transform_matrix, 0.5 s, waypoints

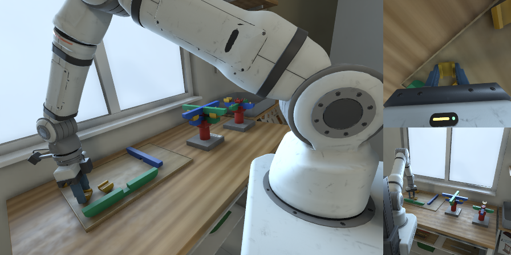R 652 31 24, 1 0 -100, 54 -84 1, 34. Base. Camera 150 319 371, 36 -87 -35, -93 -35 -11
matrix: 0.842 0.539 0.006 0.652 0.539 -0.842 -0.002 0.031 0.004 0.005 -1.000 0.024; gripper: 0.034
base: 0.000 0.000 0.000

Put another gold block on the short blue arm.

matrix: 0.841 0.541 0.005 0.651 0.541 -0.841 -0.005 0.030 0.001 0.006 -1.000 0.038; gripper: 0.000
